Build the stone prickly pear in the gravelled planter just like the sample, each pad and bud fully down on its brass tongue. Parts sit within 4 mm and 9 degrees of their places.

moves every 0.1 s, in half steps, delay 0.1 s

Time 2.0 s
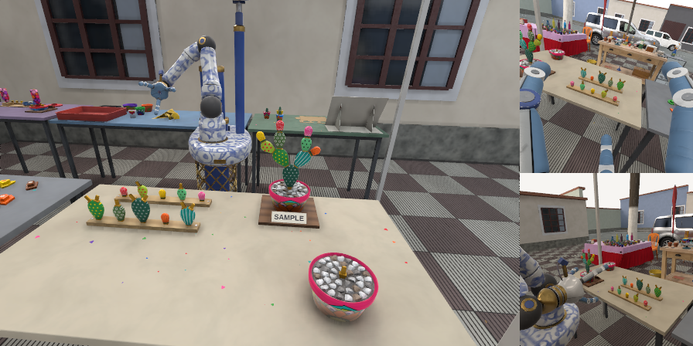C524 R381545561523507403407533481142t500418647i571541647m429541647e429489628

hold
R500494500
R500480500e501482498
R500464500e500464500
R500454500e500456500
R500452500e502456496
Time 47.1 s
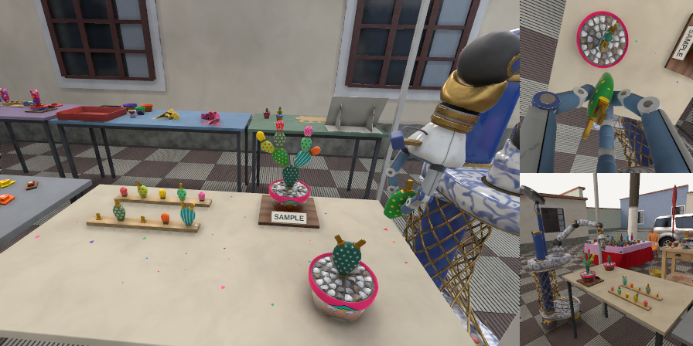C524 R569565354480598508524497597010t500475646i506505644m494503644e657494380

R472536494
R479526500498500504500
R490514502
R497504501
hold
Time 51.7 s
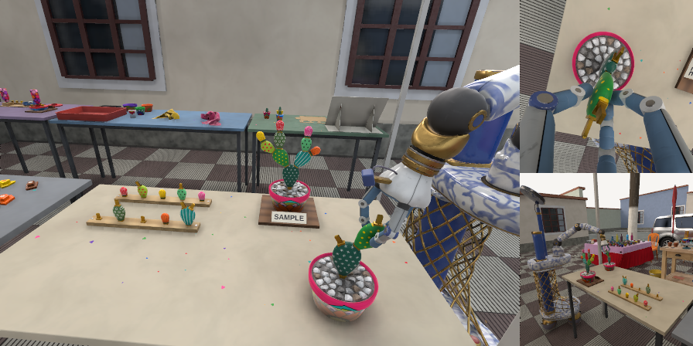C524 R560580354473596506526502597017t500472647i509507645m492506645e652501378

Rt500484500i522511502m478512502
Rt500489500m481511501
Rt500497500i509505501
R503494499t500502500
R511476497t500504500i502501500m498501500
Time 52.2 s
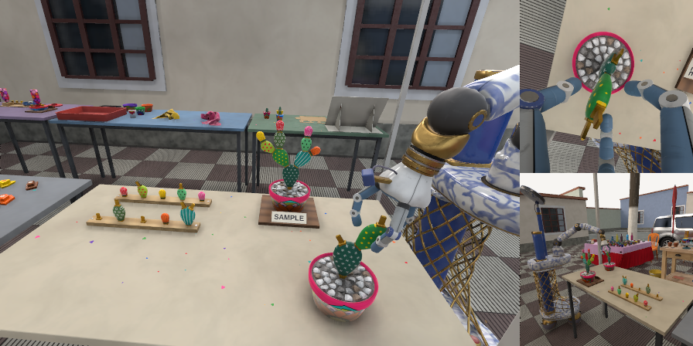C524 R560580354473596506526502597061t500457646i531518647m468518646e652501378

R520460497t500504500
R523454499t500503500
R524448502499500497500
R527438510498500495500
R533428515499498493500
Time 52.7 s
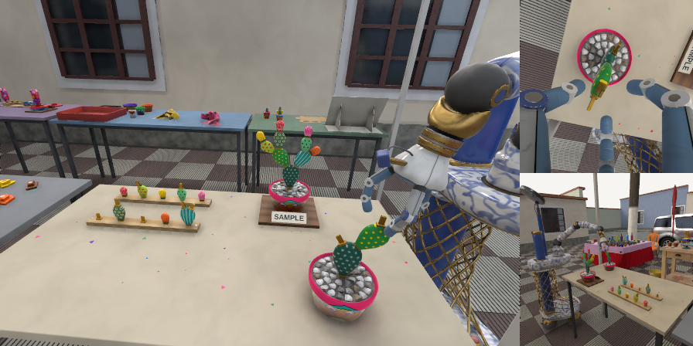C524 R566568354474596505526502597060t500462646i532519646m467519646e658493381

R538418518500498491500
R540412519500500491500
R539410521498500490500
R539408521498498490500
R540408519500498491500
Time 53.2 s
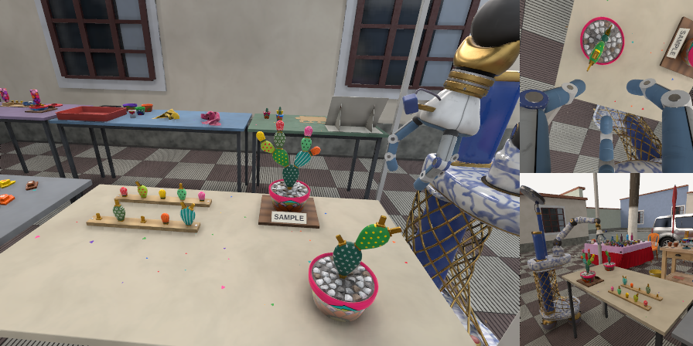C524 R576544359481598503524502597060t500462646i532519646m467519646e664482389

R536422517500498491500
R519456510
hold
hold
hold
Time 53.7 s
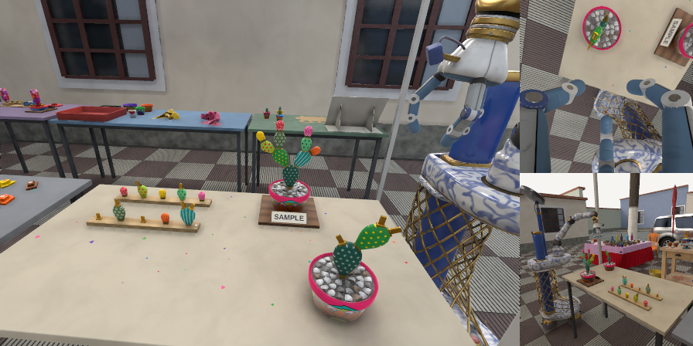C524 R582531362485599503523501597060t500462646i532519646m467519646e666480391

hold
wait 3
R500500500
B494500500
B484499500
B473499500
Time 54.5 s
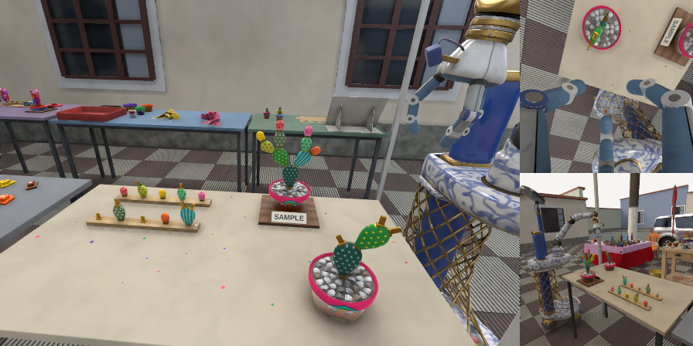C524 R582531363485599503523500597060t500462646i532519646m467519646e666480394

B464499500
B456499500
B449498500
B442498500
B438498500
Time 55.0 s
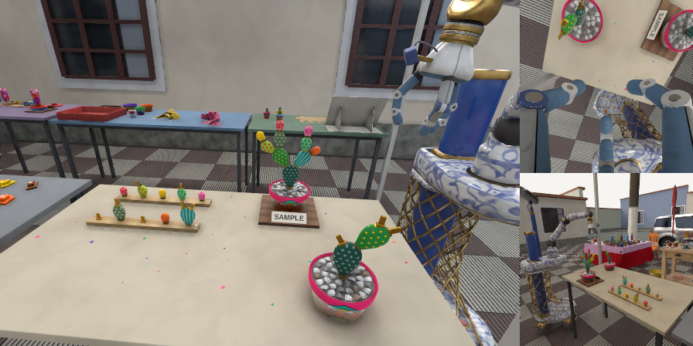C524 R584531387485599503523500597060t500462646i532519646m467519646e668480420

B435498500
B433497500
B433497500
B435498500
B438498500
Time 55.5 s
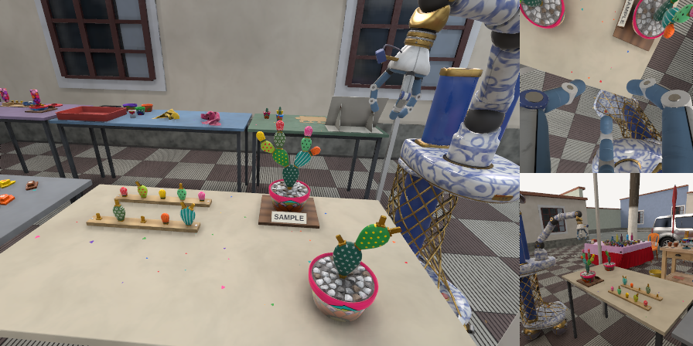C524 R586531423485599503523501597060t500462646i532519646m467519646e670480456

B442498500
B448498500
B455499500
B464499500
B473499500
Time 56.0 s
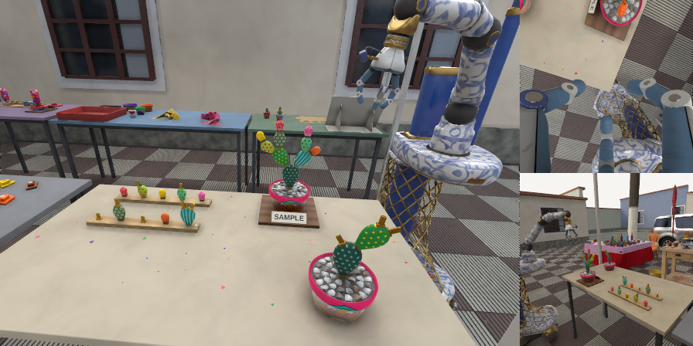C524 R588531452485599503523501597060t500462646i532519646m467519646e672480483

B483499500
B492500500
B499499500
B501495500
B501491500
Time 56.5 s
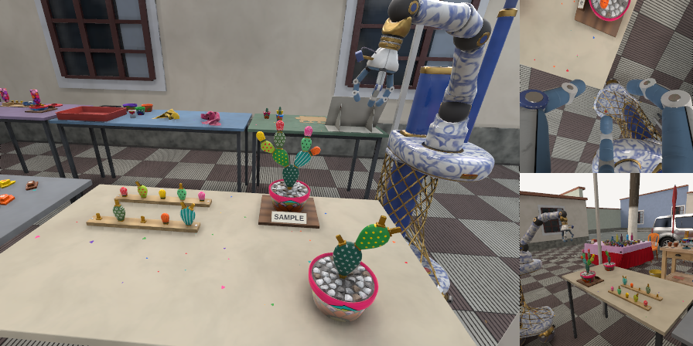C524 R588531458485599503523501597060t500462646i532519646m467519646e671480488

B501488500
B502485500
B502481500
B502477500
B503474500
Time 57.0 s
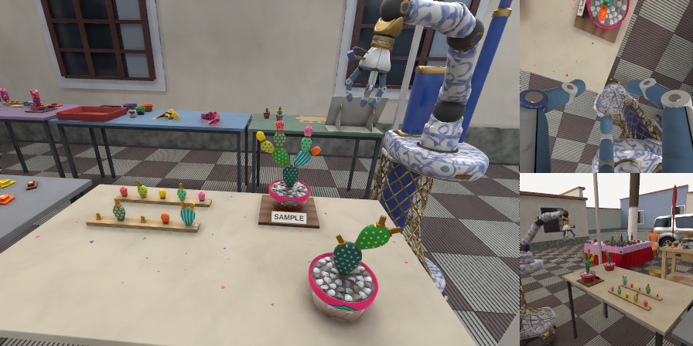C524 R580531458485599503523501597060t500462646i532519646m467519646e662480488

B503471500
B503467500
B504464500
B504462499
B504459499
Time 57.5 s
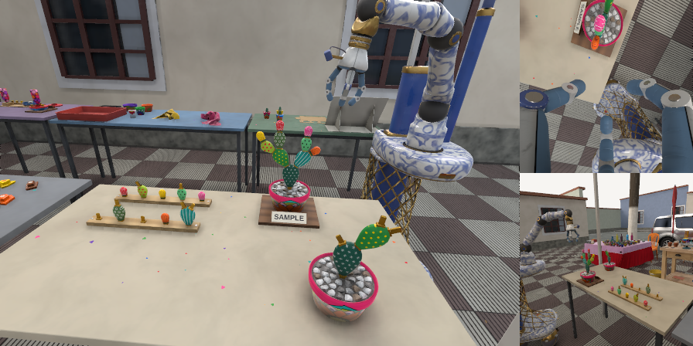C524 R561531458485599503523501597060t500462646i532519646m467519646e643480488

B504456500
B505454500
B505452500
B505449500
B506447500
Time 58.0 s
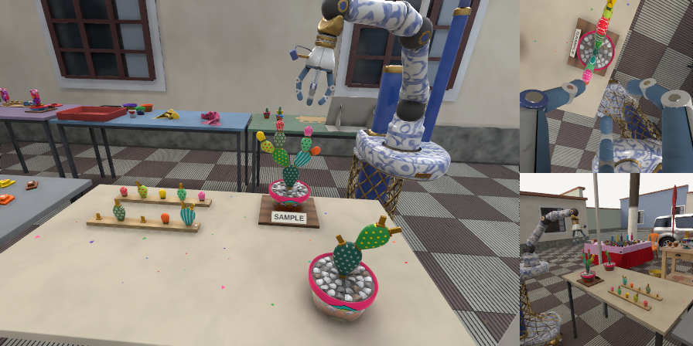C524 R536531458485599503523501597060t500462646i532519646m467519646e617480488

B506446500
B506445500
B506443499
B506442499
B506441500
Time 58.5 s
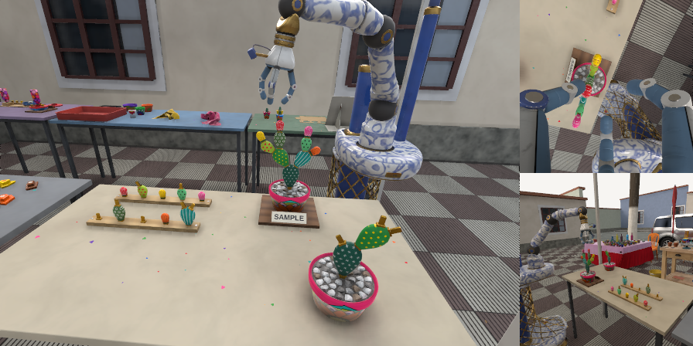C524 R505531458485599503523501597060t500462646i532519646m467519646e586480487

B506440500
B506440500
B506440500
B506440500
B506440499
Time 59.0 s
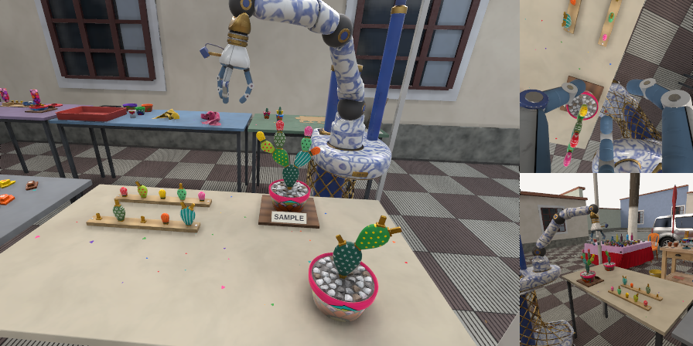C524 R472531458485599503523501597060t500462646i532519646m467519646e552480487

B506440499
B506440500
B506442500
B506443500
B506444500
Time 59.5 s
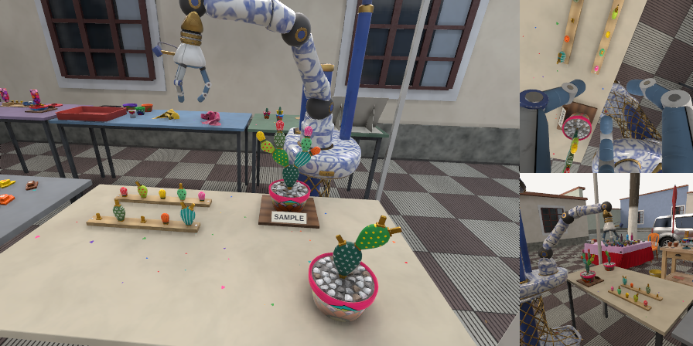C524 R439531459485599503524501597060t500462646i532519646m467519646e520480488

B506446500
B505448499
B505449499
B505451500
B505454500
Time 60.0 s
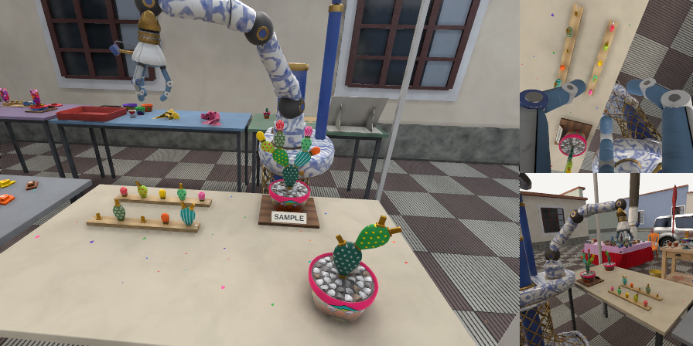C524 R409531459485599503524501597060t500462646i532519646m467519646e491480488

B505456500
B504459500
B504461500
B504464499
B503467500
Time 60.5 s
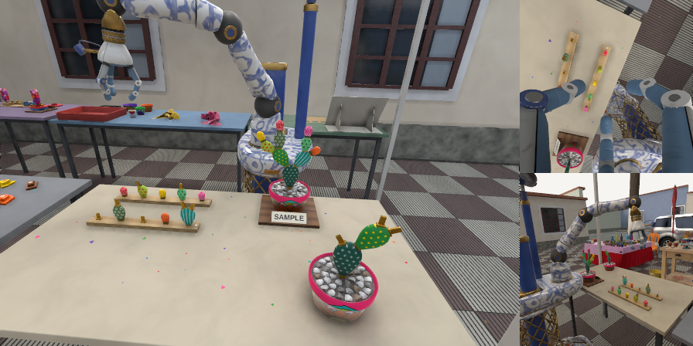C524 R386531459485599503524501597060t500462646i532519646m467519646e468480488

B503471500
B503474500
B502477500
B502481500
B502484500
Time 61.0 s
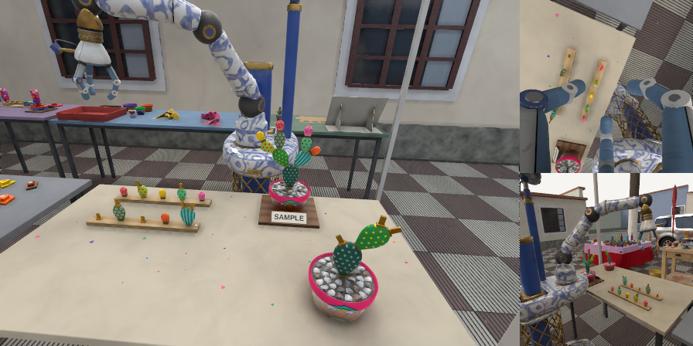C524 R371531459485599503524501597060t500462646i532519646m467519646e454480488

B501488500
B501491500
B501495500
hold
hold
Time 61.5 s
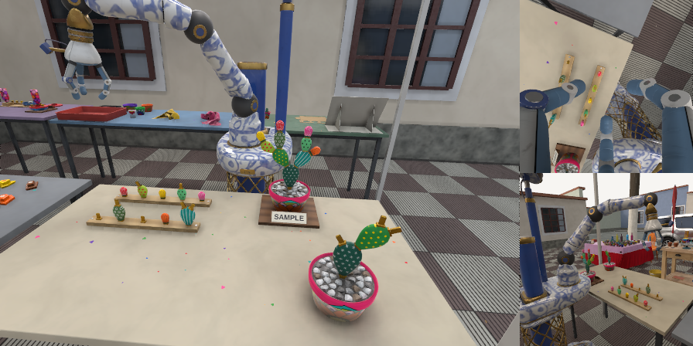C524 R366531459485599503524501597060t500462646i532519646m467519646e450480488

hold
hold
R526522489490496502500
R555544477479494505500
R575554470474492506500
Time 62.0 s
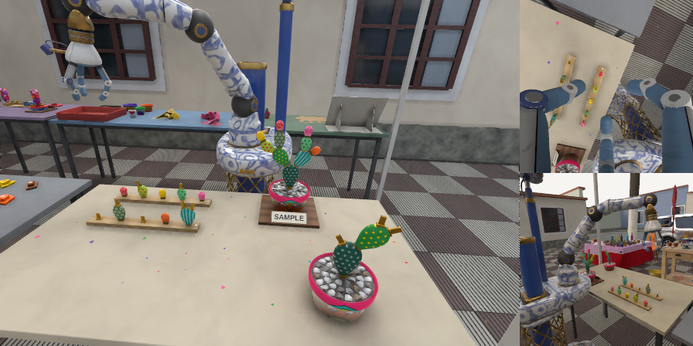C524 R370535457484599498522506597060t500462646i532519646m467519646e457475491

R580562465472490506500
R578566464473490504500
R580564465477492501500
R581564464481492497500
R581566464487492491500
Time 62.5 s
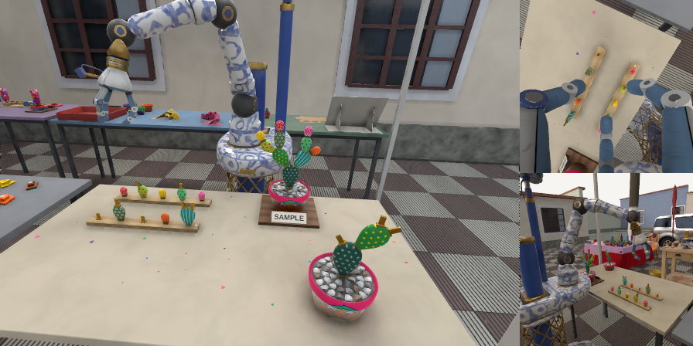C524 R392552447481595473514529595060t500462646i532519646m467519646e471467503

R578564464492492485500
R577564462497490480500
R577564462502492474500
R574562463508492468500
R569558464513492466500
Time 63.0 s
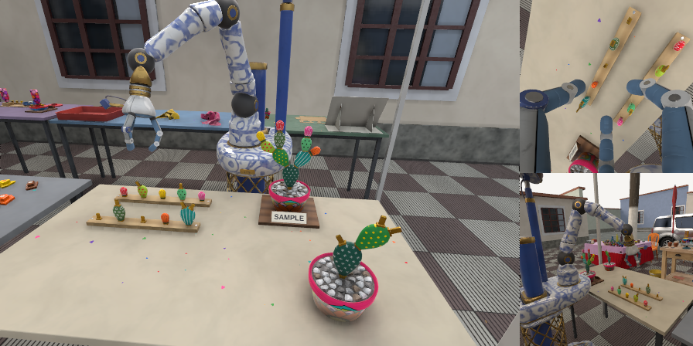C524 R414570437501595470512530595060t500462646i532519646m467519646e469469496

R562554465515492467500
R560550468516492466500
R559550470516492466500
R560552468515494467500
R561554467513494466500
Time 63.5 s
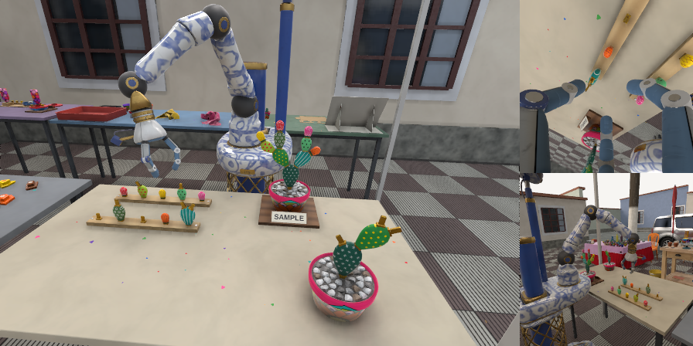C524 R432584428533593486512511599060t500462646i532519646m467519646e463481478

R560554468512494468500
R555550473508494472500
R544536478503496481500
R530524486501498489500
R514512494
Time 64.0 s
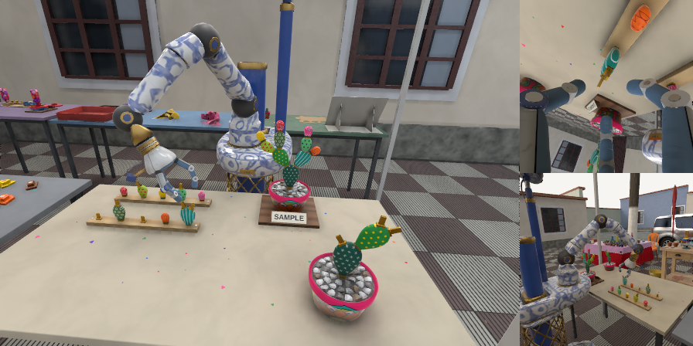C524 R447596421555584496508500600060t500462646i532519646m467519646e458492467

hold
R500498500
hold
hold
hold
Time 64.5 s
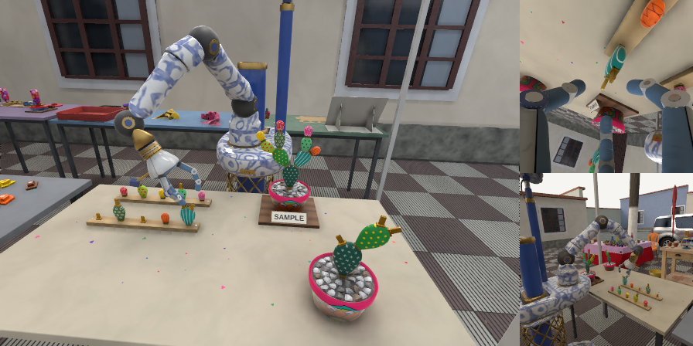C524 R448597420555583496508500600060t500462646i532519646m467519646e458493467

R499524502501500498500t500505500i496498500m504498500
R498546504
R498554504501500498500t500505500i496498500m504498500
R498552504t500505500i496498500m504498500
R499546502t500504500i496498500m504498500
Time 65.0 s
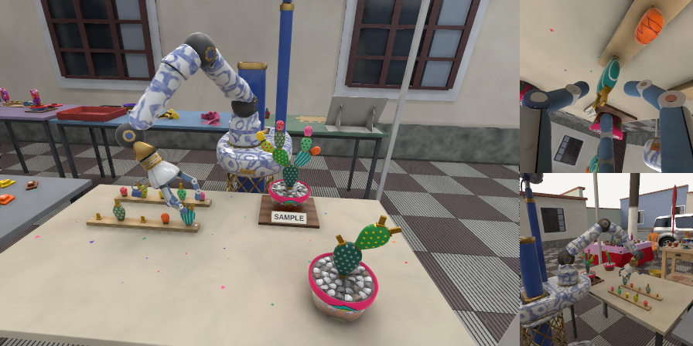C524 R448608421557582496508499600049t500468646i528516646m472517646e455499463

R499538502t500505500i496497500m504498500
R500522500498500499500t500504500i496497500m504497500
Rt500504500i496497500m504497500
R500500500500500500500t500504500i496498500m504497500
Rt500504500i496498500m504498500
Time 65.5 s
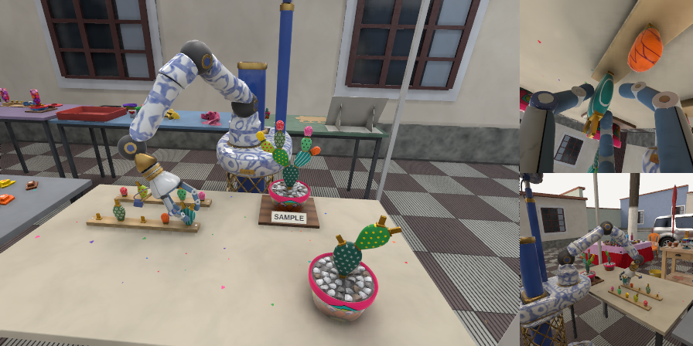C524 R448614421557582496508499600035t500474646i522513646m477513646e453502462

Rt500499500i496498500m504498500
Rt500499500i496498500m504498500
Ri496498500m504498500
Ri496498500m504498500
Ri496498500m504498500
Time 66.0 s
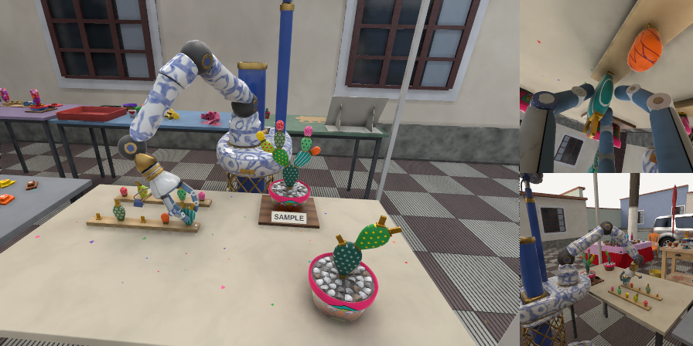C524 R448614421557582496508499600027t500474647i517510647m483510646e453502462

Ri496497500m504498500
Ri496497500m504497500
Ri496497500m504497500
Ri495497500m504497500
Ri500500499m505498500
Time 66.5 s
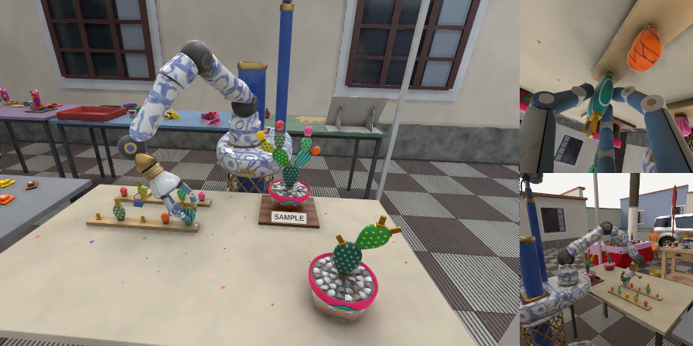C524 R448614421557582496508499600020t500473647i512507647m488507647e453502462

Rm505497500
Rt500505498i493496496m505497497
Rt500515494i481488489m515490489
Rt500524489i472483480m525484479
Rt500527487i475482479m525483477
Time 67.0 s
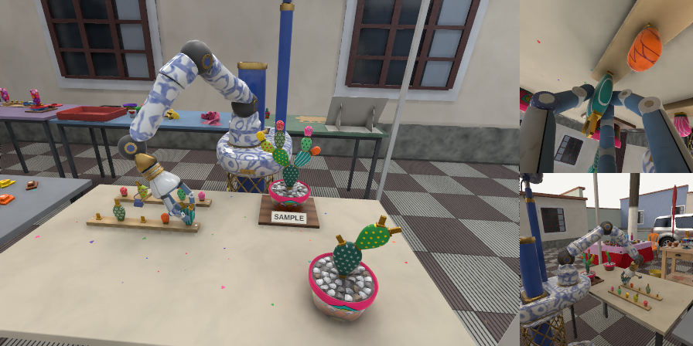C524 R448614421557582496508499600011t500475646i505506644m494505645e453502462

Ri478483481
R500496500m524484478
R500482500t500526486
R500466500i479482481m524483478
R502458501
R504458497
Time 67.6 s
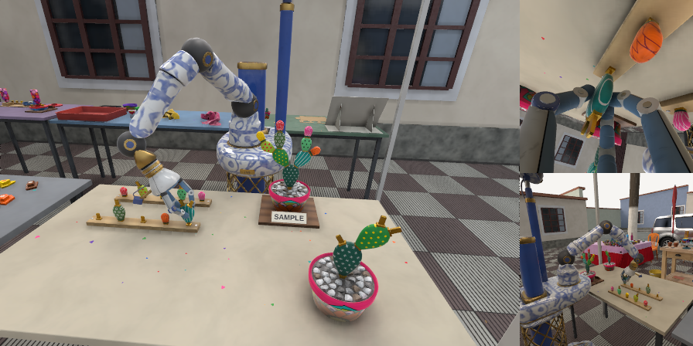C524 R448609421557582496508499600010t500476646i505506644m494505645e454499464

R518462487500500496500t500525487i479481482m523482479
R536466476498502492500
R555466461498504487500
R572466450497504485500
R582466444495506484500i481481482m523482479
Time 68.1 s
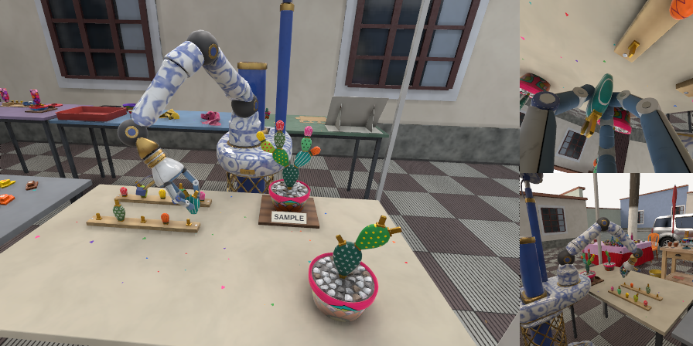C524 R458599414562578494510500600010t500475646i505505644m494504645e459495464

R586464441494506481500
R586464441494506481500
R586466441494506481500
R586466441494506481500
R586466441496506482500t500526486i482480482m522482479
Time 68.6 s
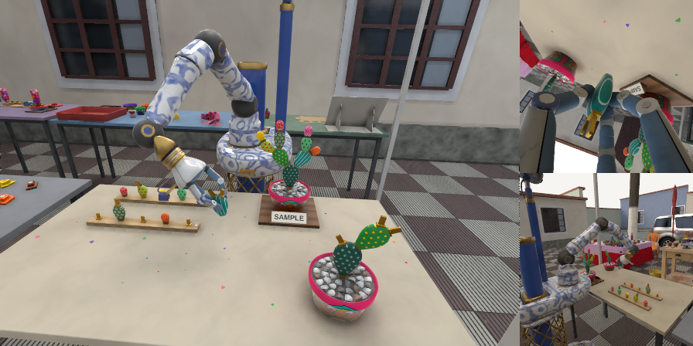C524 R482589398574566487515502599010t500475646i505505644m494504645e465496462

R586468441496506482500
R586468441494506481500
R586466441494506481500t500527486i483481483m522482480
R586466441494506481500
R586468441494506481500
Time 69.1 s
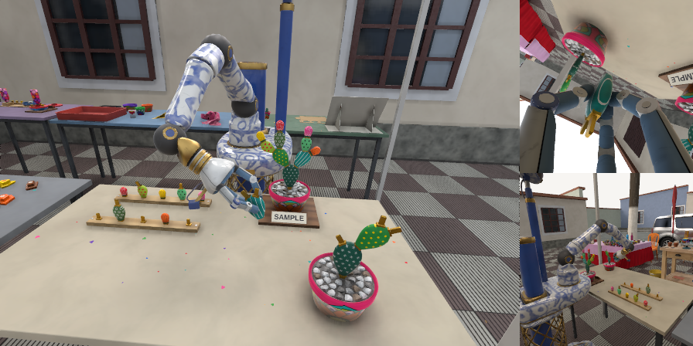C524 R506579381583552481520503598010t500475646i505505644m494504645e470500457

R584468440494508481500i483480484m521482480
R583468442494508481500
R579470445495506484500
R569484455496506486500
R556500467496506491500i484480485m521482481
